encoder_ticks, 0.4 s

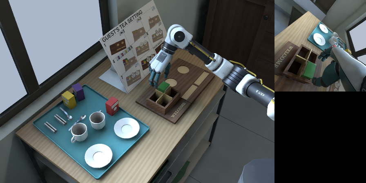R joints 51 59 78 85 -101 -54, 515 -509 117, 2 -1 -100, 59 81 0, 62, tips 15 9 125, 24 85 125, 7 85 126, -10 41 64, -21 39 58. Torso joints 178. Base. Camera 484 461 1061, 10 -68 -72, -99 -13 -1
2624,2714,2938,3016,898,1438,62,15,9,125,24,85,125,7,85,126,-10,41,64,-21,39,58,178,0,0,2048

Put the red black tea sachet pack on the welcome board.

2801,2478,2832,2544,998,1771,62,15,9,125,24,86,125,7,85,126,-10,40,66,-21,39,58,178,0,0,2048
